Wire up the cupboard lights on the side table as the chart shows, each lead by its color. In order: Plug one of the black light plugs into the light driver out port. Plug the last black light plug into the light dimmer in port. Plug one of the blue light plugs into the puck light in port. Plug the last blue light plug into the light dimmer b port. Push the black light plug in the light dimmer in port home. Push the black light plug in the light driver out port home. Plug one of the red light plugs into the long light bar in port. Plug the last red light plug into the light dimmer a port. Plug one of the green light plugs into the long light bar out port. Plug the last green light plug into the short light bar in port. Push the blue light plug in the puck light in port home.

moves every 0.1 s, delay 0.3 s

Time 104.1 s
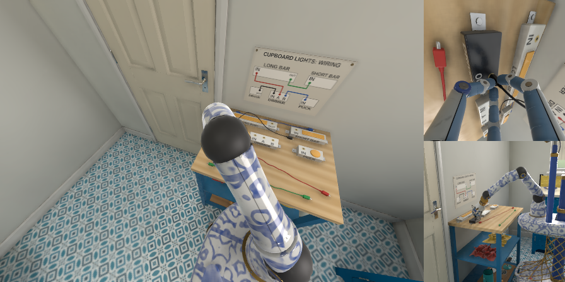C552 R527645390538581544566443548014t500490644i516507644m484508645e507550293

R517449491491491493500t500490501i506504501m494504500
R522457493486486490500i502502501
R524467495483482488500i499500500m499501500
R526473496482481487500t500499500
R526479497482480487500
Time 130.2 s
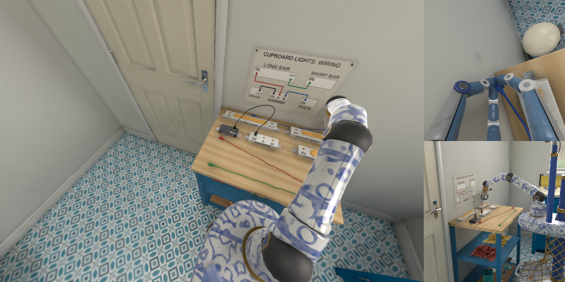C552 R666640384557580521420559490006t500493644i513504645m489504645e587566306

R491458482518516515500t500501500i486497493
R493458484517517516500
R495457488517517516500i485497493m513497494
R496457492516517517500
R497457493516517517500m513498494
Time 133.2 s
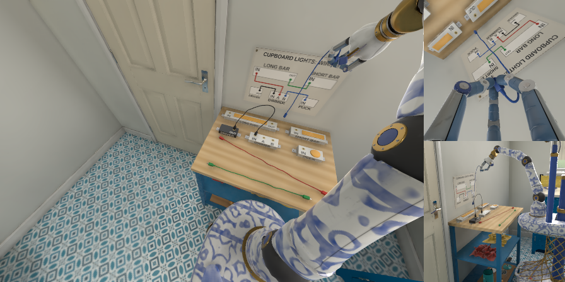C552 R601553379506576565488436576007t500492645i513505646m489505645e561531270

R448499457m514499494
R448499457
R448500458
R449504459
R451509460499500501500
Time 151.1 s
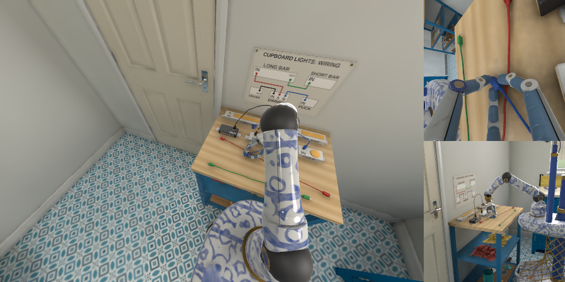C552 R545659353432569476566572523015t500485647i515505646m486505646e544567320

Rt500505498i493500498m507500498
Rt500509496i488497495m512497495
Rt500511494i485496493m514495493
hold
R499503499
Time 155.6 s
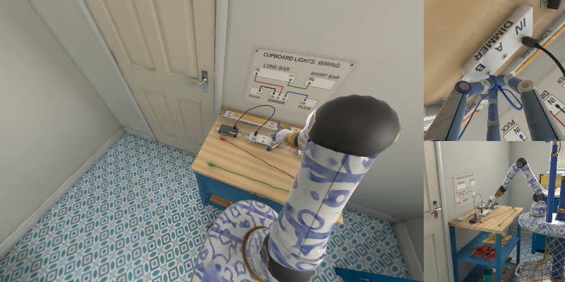C552 R583648370502576565499435576006t500493644i512504646m489503646e549537289

R500504500
R500504501
hold
hold
Rt500504498i487493493
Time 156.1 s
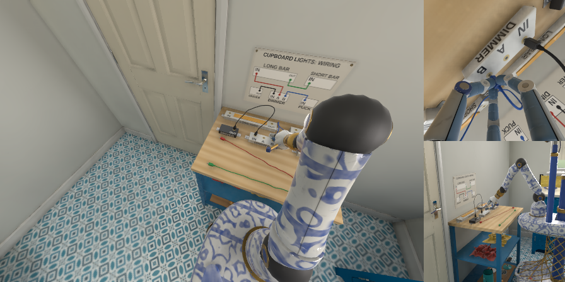C552 R583649370502575566499434575005t500494644i512505646m489504646e549538290

hold
R501502500499500500500t500509496i480490488m520491488
R501502501t500514492i475487482m525488482
Rm526487482
Ri474487482
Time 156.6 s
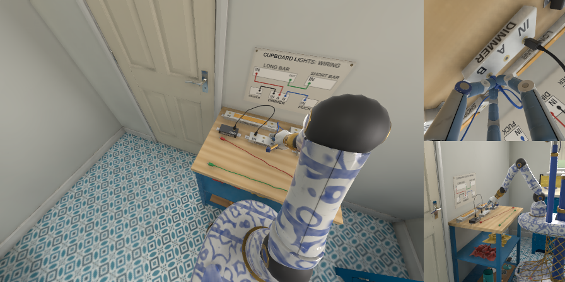C552 R583650370502576565499435576005t500494644i512505646m489504646e549538290

R500503502
R500505502
R500507502
R500508503
R500509503
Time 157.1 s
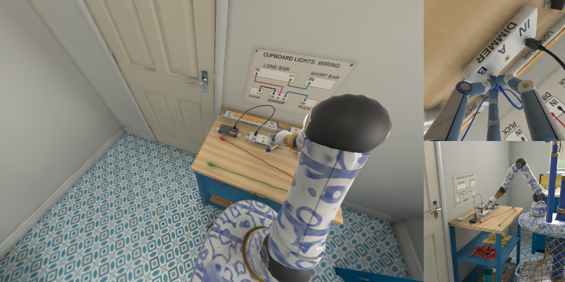C552 R583650370502576565499435576004t500495643i512505646m489504646e549538291

R501511503
R501509503
hold
hold
R500504502t500506497i486493493m513493493
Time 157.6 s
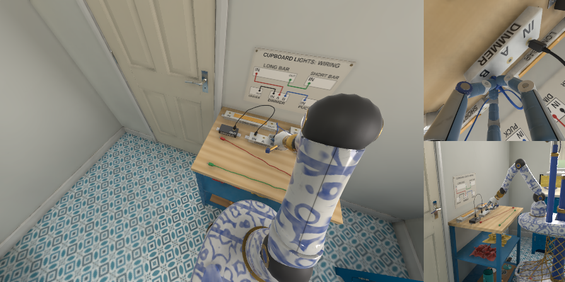C552 R584652371502576565499435576003t500496643i512505646m489505646e550539293

R500501500t500499500i499500500m501500500
R500500500i501500500m500501500
R500500499t500498500i501501500m499501500
R499498494t500498500i501501499m499501499
R498494488t500497500i502501499m499501499
R493488482t500488502i507504500m494505500
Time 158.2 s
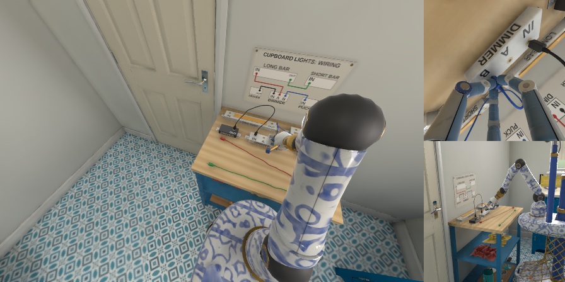C552 R583651370502576565499435576008t500494643i514506647m487506647e549539292

R487484480499500501500t500487502i506504500m493505500
R478482483t500489503m495504501
R470482490t500494501i501502500m498502500
R464485500499500501500t500497501
R463490509
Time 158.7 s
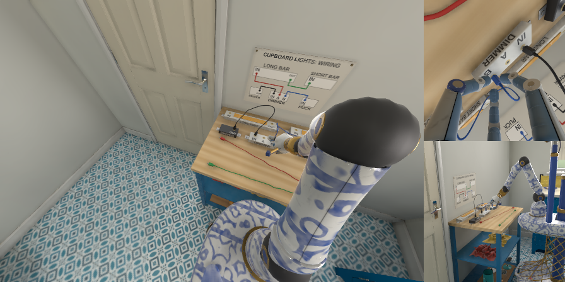C552 R578645362502576565500435576026t500481645i519510646m481511646e548533280

R469496516499500501500t500499501
R476500518
R486504517
R492505514
R497504508
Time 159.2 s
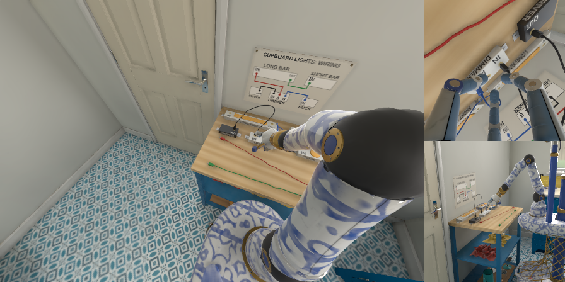C552 R562641366501577564501436577029t500478647i519511646m480512646e544531275

hold
hold
hold
hold
R501502505t500502499m501499500
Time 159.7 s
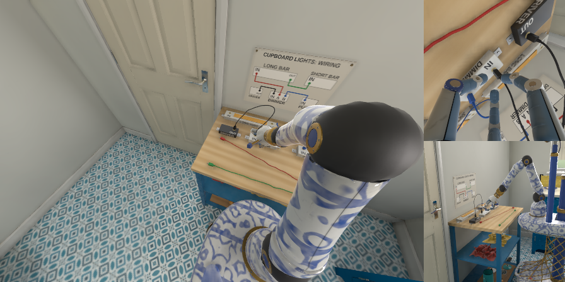C552 R559642370501577564501436577029t500478647i519511646m480512646e543532278

R501505510t500506498i495497498m506496498
R501506513t500503500i499500500m501499500
R501506513t500501499i498499499m502499499
R501505513t500507497i491495496m509495496
R501505511t500503501i498499501m503499501
R501503508
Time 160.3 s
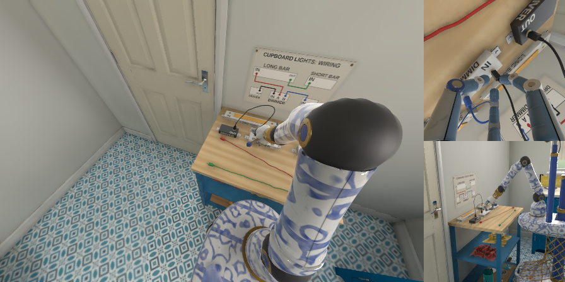C552 R560645374501577564501436577023t500481646i517510645m483510646e542535284

R500502505t500499502i501500503m499501503
Rt500503498i496498498m504497498
Rt500509496i489494495m511493494
Rt500499500i500500501m499500500
Rt500498502i502501502m498501502
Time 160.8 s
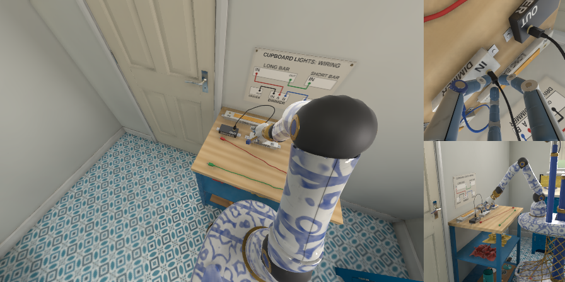C552 R560647378501577564501436577014t500485646i514508646m487508646e541536287

Rt500500503i505503503m495503503
Ri503502501
Rt500501500i499500500m500501500
Rt500507496i488493495m511494495
Rt500502500i498499500m502499500
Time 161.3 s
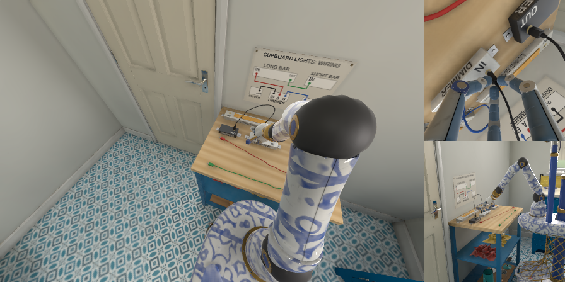C552 R560646378501577564501436577012t500488647i513508647m487507646e541536287

Ri497498501m503499501
Rt500504498i495497497m505497497
Rt500514492i483490489m517490489
Rt500499501i500500501m500500501
Rt500497502
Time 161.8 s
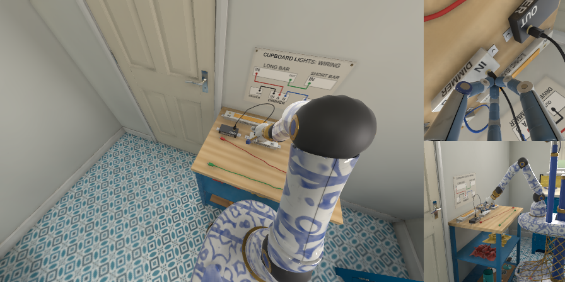C552 R560646378501577564501436577002t500492646i508505646m492505646e541536287

Ri501501502m499501502
hold
Ri500500499
hold
hold
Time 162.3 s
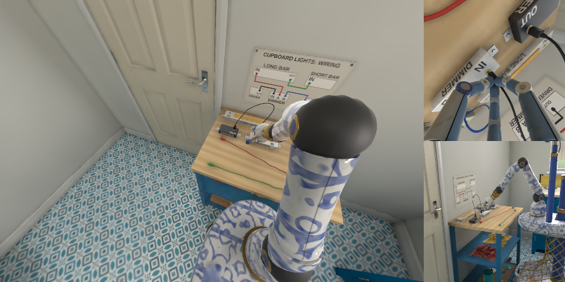C552 R560646378501577564501436577004t500491647i509505647m492505647e541536287

Rm500499499
Rt500499500i501500501
Rt500493500i506503501m494503499
R500500500501500500500t500490500i509505501m491505500
R500501501i508505500
R500503504
R500504505
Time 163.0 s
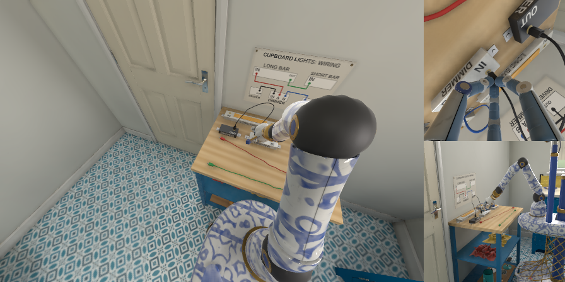C552 R560646378501577564501436577009t500487647i511506647m489506646e541536288

R500505505i500501500m500501500
R500505503i499500500
R500505502
hold
Rm500499500
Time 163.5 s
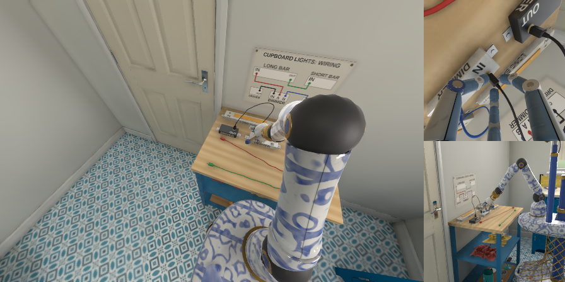C552 R560648380501577564501436577023t500481647i517510647m483510647e540538291

R500500500t500501500i499499500m501499500
Ri496497500m504497500
hold
Ri496497500m502499500
Rt500504499i497498498m504498498
Rt500508497i492496495m509495495
